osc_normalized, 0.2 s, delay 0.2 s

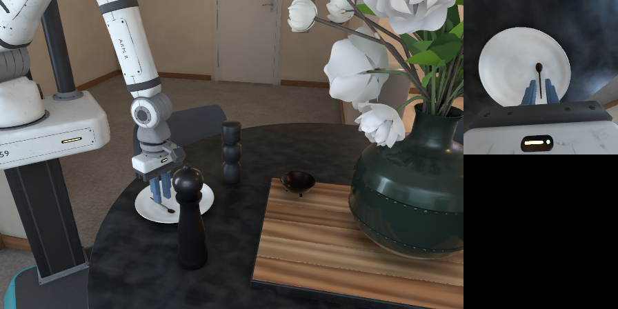R 386 269 821, 1 1 -100, 31 -95 0, 18. Camera 1078 50 1295, -76 46 -46, 52 86 0

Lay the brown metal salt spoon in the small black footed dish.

[0.001, 0.000, -0.039, 0.000, 0.000, 0.000, 0.67]
